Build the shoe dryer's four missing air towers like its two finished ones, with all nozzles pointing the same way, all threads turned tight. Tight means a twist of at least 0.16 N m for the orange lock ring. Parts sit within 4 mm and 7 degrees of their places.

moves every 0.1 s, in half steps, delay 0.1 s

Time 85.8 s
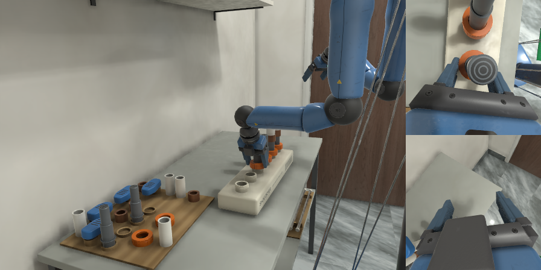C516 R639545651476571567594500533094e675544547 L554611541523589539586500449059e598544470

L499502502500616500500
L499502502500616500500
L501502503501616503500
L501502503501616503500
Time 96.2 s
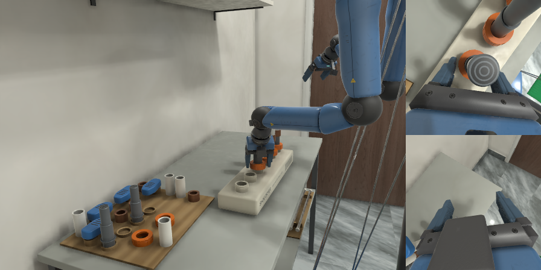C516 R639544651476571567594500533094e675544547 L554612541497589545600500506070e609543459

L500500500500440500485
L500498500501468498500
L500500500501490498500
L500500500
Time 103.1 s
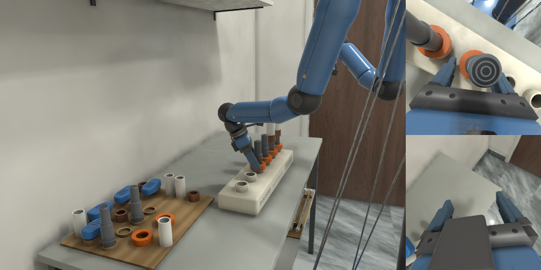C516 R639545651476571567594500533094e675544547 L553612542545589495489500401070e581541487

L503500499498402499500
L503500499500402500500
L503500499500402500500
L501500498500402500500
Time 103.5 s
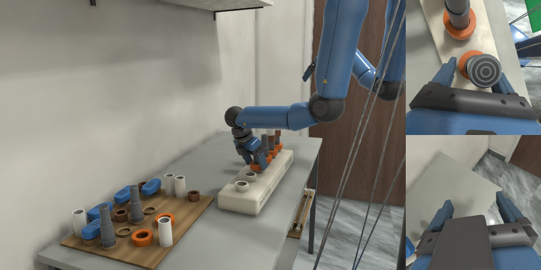C516 R639545651476571567594500533094e675544547 L554612541534589530567500426070e594544473

L503500499500404500500
L503500499500410500483
L501498498500440500500
L500498500500476500500
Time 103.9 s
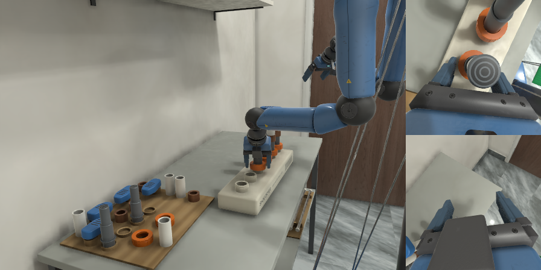C516 R639544651476571567594500533094e675544547 L554612541509589544598500480070e607543461

hold
hold
hold
L500502500500502500500
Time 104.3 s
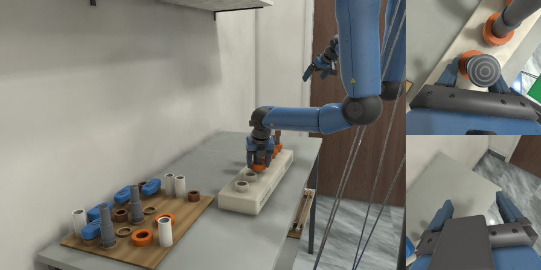C516 R639545651476571567594500533094e675544547 L554612541501589545600500499058e609543459

L500502500500532500495
L500502500500570500500
L499502502500592500500
L499502502500602500500
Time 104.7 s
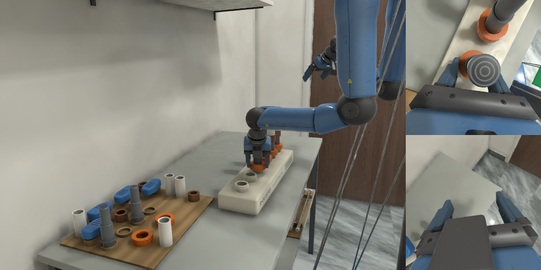C516 R639544651476571567594500533094e675544547 L554612541508589545598500482058e605543463

L499502502500578500500
L500500500500538500500
hold
L500500500499504502493
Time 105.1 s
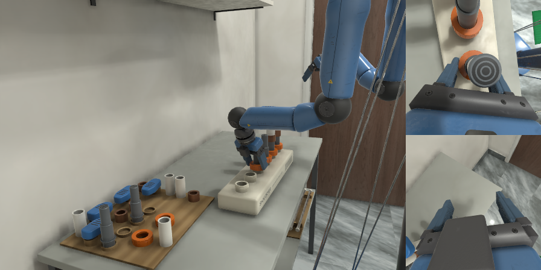C516 R639545651477571567594500533094e675544547 L554612541533589532571499430059e595544472

hold
hold
L500500500502516501500
L499500502502540501511
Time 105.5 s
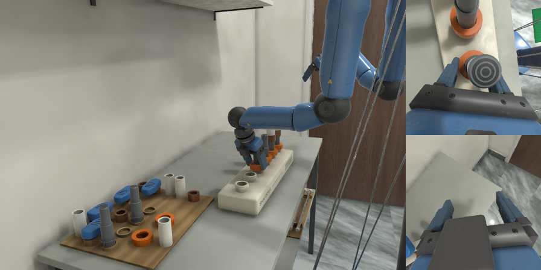C516 R639544651476571567594500533094e675544547 L554612541533589532571499429059e595544473

L499500502500540500500
hold
L498500499500506500500
hold
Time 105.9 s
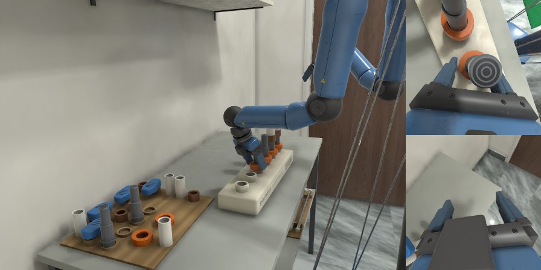C516 R639545651477571567594500533094e675544547 L553612542538589525554500416070e590543476

hold
L500498500
hold
L500496500
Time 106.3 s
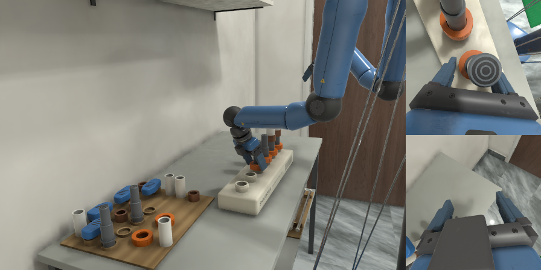C516 R639545651476571567594500533094e675544547 L553612541539589524554500416070e590543476

L498480499
L493462496500496500500
L474448485500486500500
L453444472500474500500
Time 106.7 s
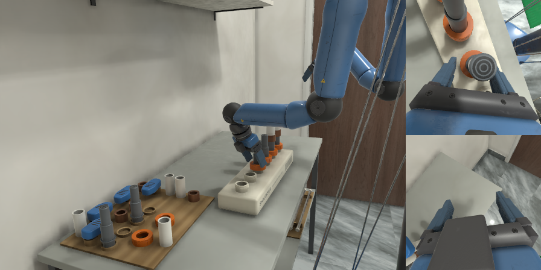C516 R639545651477571567594500533094e675544547 L553609541539589525554500416070e591543476

L430450461500462500500
L413462455500454500500
L404472450500450500500
L401480447499448502500
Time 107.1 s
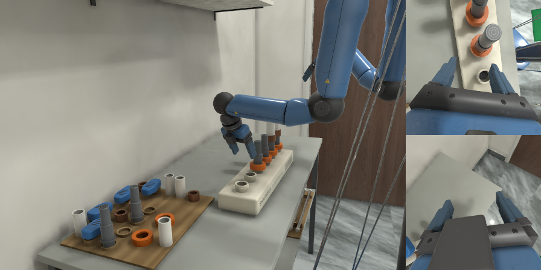C516 R639545651476571567594500533094e675544547 L538597533530589534575500434070e590543474

L400486446499448502500
L400490446500448500472
L398492445500446500500
L399492443499446502500
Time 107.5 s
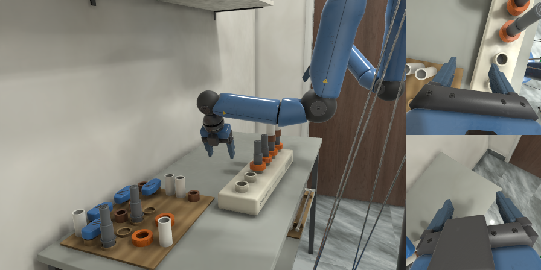C516 R639545651476571567594500533094e675544547 L516594521515589544595500468070e584543474

L399492443497448501500
L397492442497448501500
L397492442499446502500
L400492441499446502500
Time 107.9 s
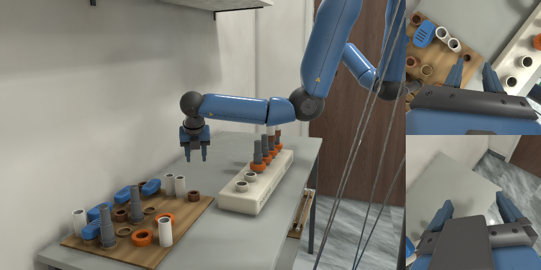C516 R639545651476571567594500533094e675544547 L494592509497589545600500508042e575541473

L401490439500446500500
L399490439500448500500
L399496439499448502500
L402502440499448502500
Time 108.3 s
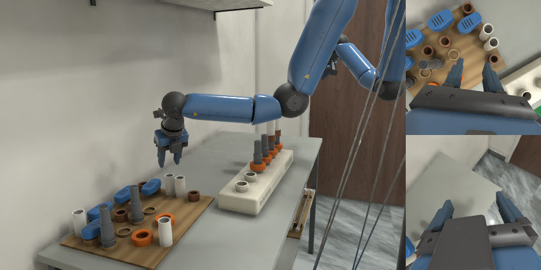C516 R639545651476571567594500533094e675544547 L471590496479589541588499547042e564537470

L411512445497452501500
L425518454497460501500
L447518467499470502500
L468514480499482502500
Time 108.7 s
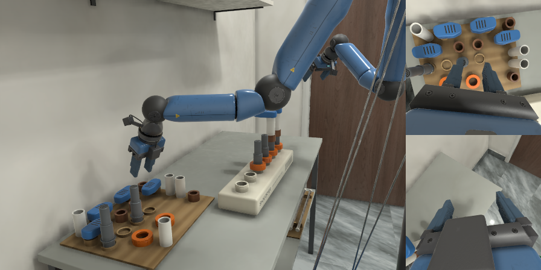C516 R639545651476571567594500533094e675544547 L452592484466589530567500575042e551531468

L487508491500492500500
hold
hold
L501500503
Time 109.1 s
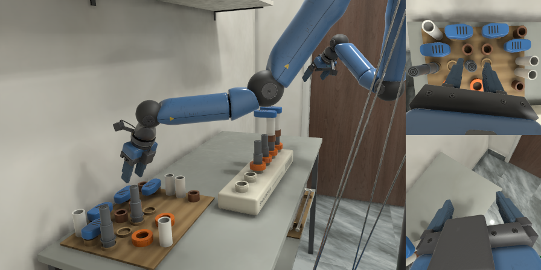C516 R639545651476571567594500533094e675544547 L447594481464589527560500580042e548529468

L499504502
L500514500
L500526500
L500542500
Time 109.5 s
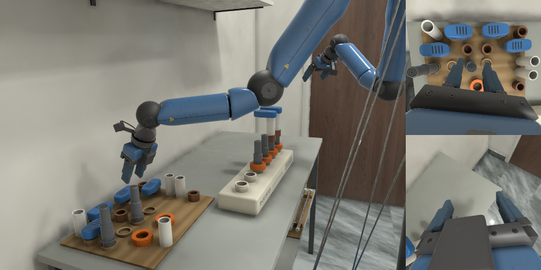C516 R639545651476571567594500533094e675544547 L447595481464589527560500580042e547529468

L500548500
L501544498
L500532500
L500516500
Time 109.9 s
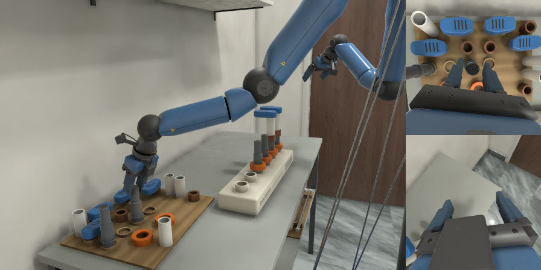C516 R639545651476571567594500533094e675544547 L447605481464589528560500580042e544526468

L500506500
hold
hold
L500500500498500499475
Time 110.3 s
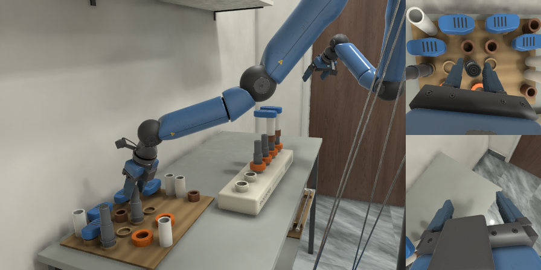C516 R639545651476571567594500533094e675544547 L447608481464589527560500580042e543525468

hold
hold
hold
hold
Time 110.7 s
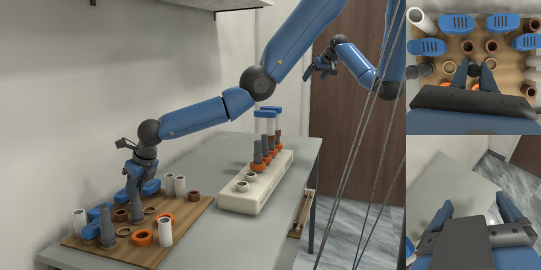C516 R639545651476571567594500533094e675544547 L447608481464589527560500580026e542525468

hold
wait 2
L503482499
L503462499
L511444505
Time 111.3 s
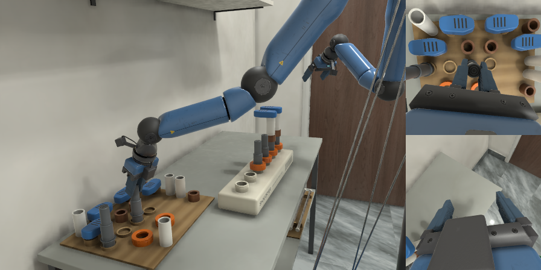C516 R639545651477571567594500533094e675544547 L447605481464589527560500580025e543526468

L525434512500502500500
L547436521502506501500
L568444529502508501500
L584458537500510500500
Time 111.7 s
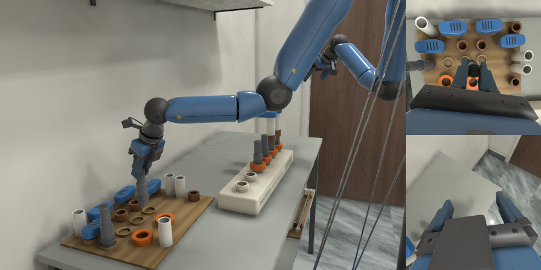C516 R639545651477571567594500533094e675544547 L455592484464589528562500578025e554532469

L592470544500510500500
L595480543500510500500
L597486544501512498500
L597488544501512498500
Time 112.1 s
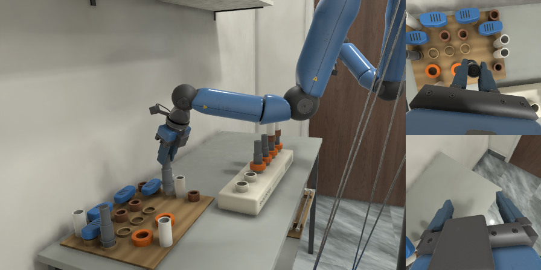C516 R639545651477571567594500533094e675544547 L472586492465589530567501575025e572540471

L596490545501512498500
L596490545500512500500
L597490544500512500500
L597490544501510498500
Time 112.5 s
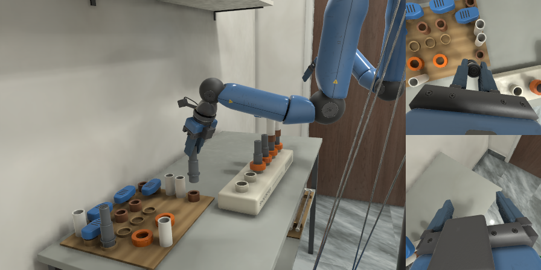C516 R639545651477571567594500533094e675544547 L496583503469589533574501568025e590544471

L597490544503510499500
L597492544502512501500
L595494543500512500500
L595498543501512498500
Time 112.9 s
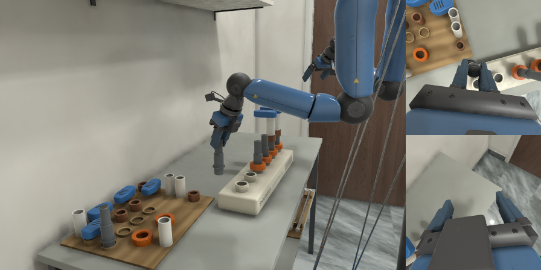C516 R639545651477571567594500533094e675544547 L515581511471589535578501562025e607543467

L593502542501510498500
L586512538501510498500
L572518531500508500500
L551518523502506501500
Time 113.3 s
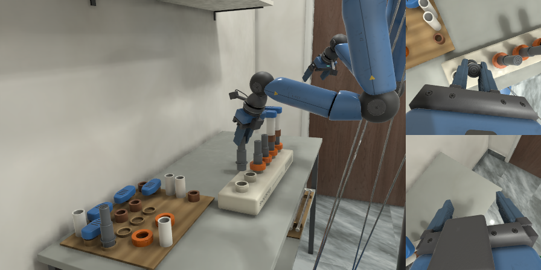C516 R639545651477571567594500533094e675544547 L535582520474589537583501556025e618541458

L533514514
L517508506501502498500
L504502502
hold
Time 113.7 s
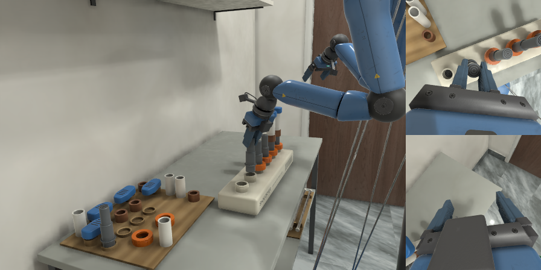C516 R639545651476571567594500533094e675544547 L544585523476589538585500553025e621539452

hold
L499508502
L499516502
L497518501
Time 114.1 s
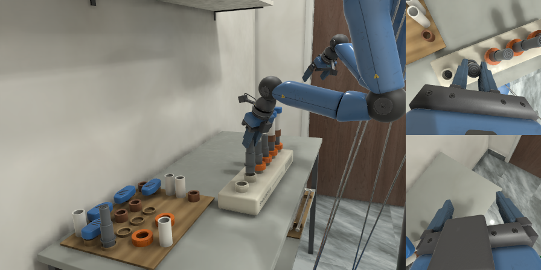C516 R639545651476571567594500533094e675544547 L543586523476589538585500553025e621539452

L498518499
L500524500
L499528502
L500524500
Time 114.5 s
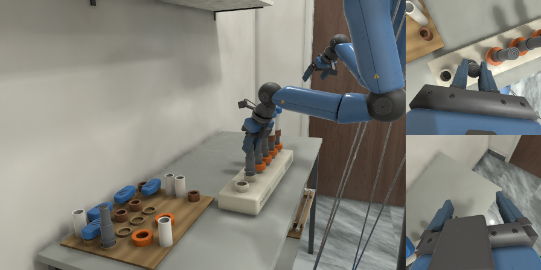C516 R639545651476571567594500533094e675544547 L543591523476589538584500554025e621539452

L500518500
L500510500
L500504500
hold
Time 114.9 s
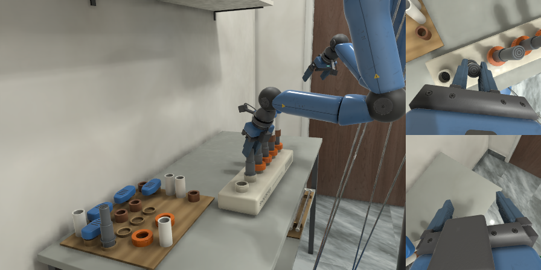C516 R639544651476571567594500533094e675544547 L543594523476589538585500553025e621539452

hold
L500504500498500499512
hold
L500504500500500500500
hold
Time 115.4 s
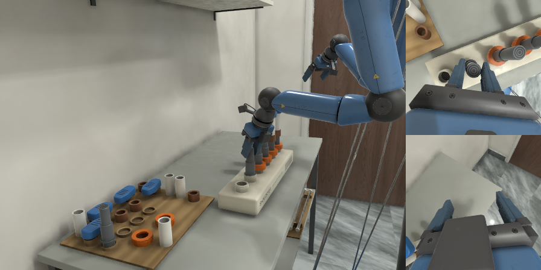C516 R639545651476571567594500533094e675544547 L543594523476589538585500553037e620539452

hold
hold
hold
hold
hold
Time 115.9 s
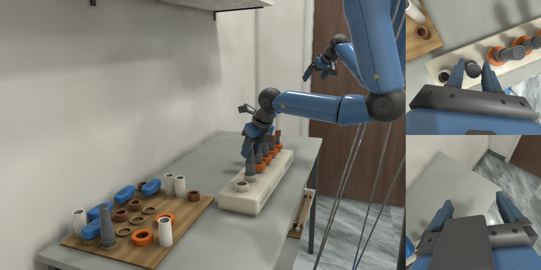C516 R639545651476571567594500533094e675544547 L543594523476589538585500553037e621539452

L500484500
L501464498
L500444496500498500500
L496436491
